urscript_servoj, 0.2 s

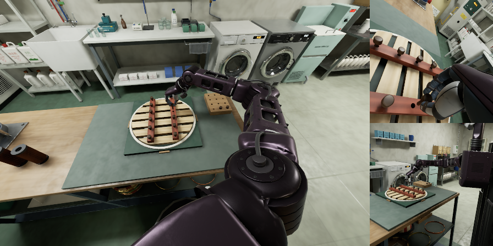R joints 60 66 -63 92 85 -54 -10, 532 -298 121, 0 0 -100, 85 52 0, 11, tips 13 27 104, 20 50 106, 5 50 104, -9 36 47, -18 35 42. Torso joints 636. Base. Head -38 52. Camera 110 -50 570, 49 -38 -78, -62 -78 0
servoj([1.0502, 1.1572, -1.0937, 1.6124, 1.4757, -0.9354, -0.1783])
rq_move(222)
set_thumb([0.013, 0.027, 0.104])
set_index([0.020, 0.050, 0.106])
set_middle([0.005, 0.050, 0.104])
set_ring([-0.009, 0.036, 0.047])
set_little([-0.018, 0.035, 0.042])
set_torso([0.636])
set_base([0.000, 0.000, 0.0000])
set_head([-0.6682, 0.8996])

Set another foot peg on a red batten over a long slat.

servoj([1.0370, 1.1586, -1.0963, 1.6131, 1.4722, -0.9207, -0.1800])
rq_move(255)
set_thumb([0.015, 0.046, 0.097])
set_index([0.018, 0.038, 0.101])
set_middle([0.005, 0.042, 0.101])
set_ring([-0.009, 0.036, 0.046])
